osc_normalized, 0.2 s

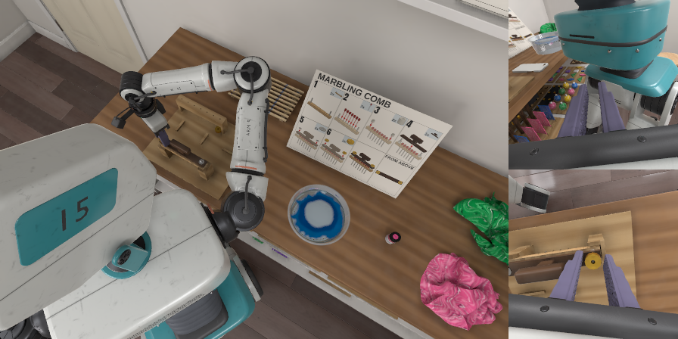R 444 -155 125, 0 0 -100, 98 19 0, 34. L 234 115 94, -70 -67 -25, -69 72 1, 17. Base. Camera -125 -171 993, 34 -20 -92, -51 -86 0

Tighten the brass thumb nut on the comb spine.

[-0.002, 0.000, 0.000, 0.002, 0.000, 0.662, 0.46, 0.000, 0.000, 0.000, 0.000, 0.000, 0.000, 0.73, 0.000, 0.000, 0.000]
